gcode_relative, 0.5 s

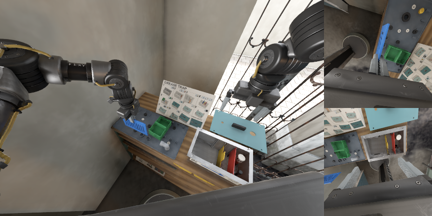R 359 -351 461, 0 0 -100, -58 -81 0, 110. L 510 92 297, 0 0 -100, 81 -58 0, 3. Base. Camera 128 -12 798, 66 -10 -74, -15 -99 0

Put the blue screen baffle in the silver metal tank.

T1 G91 G1 X-0.5 Y-0.4 Z0.2
T2 G91 G1 X0.0 Y-0.8 Z-0.5 A0.0 B0.0 C0.0 S0.0
M100 (base) 1.4 0.0 -5.2
